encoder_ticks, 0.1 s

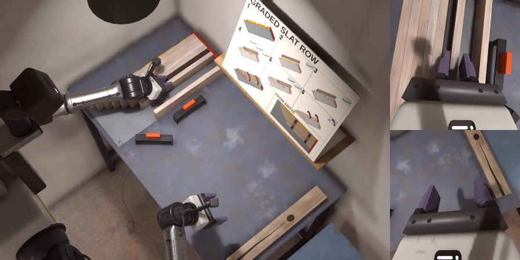R joints 24 47 -57 119 -5 -77 -102, 489 -259 147, 76 -19 -62, -24 -97 0, 72. L joints 26 21 -32 77 5 -45 -146, 655 243 68, 77 0 -64, 1 -100 1, 23. Torso joints 505. Camera 170 -643 1800, 24 35 -91, 79 -61 -3
2323,2586,1405,3406,1989,1171,893,72,2338,2292,1689,2927,2108,1531,388,23,505

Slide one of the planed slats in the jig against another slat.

2323,2586,1405,3405,1989,1171,893,72,2337,2296,1690,2936,2110,1524,389,31,505
